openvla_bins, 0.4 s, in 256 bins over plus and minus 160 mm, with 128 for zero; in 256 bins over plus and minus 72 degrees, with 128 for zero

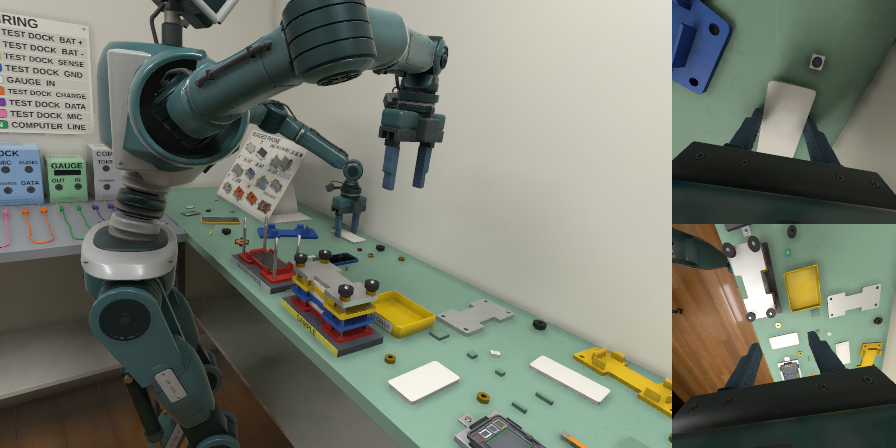R 120 -75 759, -11 95 30, 80 -10 59, 65. L 33 27 1417, -11 95 30, 77 -11 63, 57. Base. Camera 1269, 11 -95 -29

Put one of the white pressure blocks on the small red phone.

128 128 128 128 128 128 150 129 116 123 128 129 128 107 128 128 128
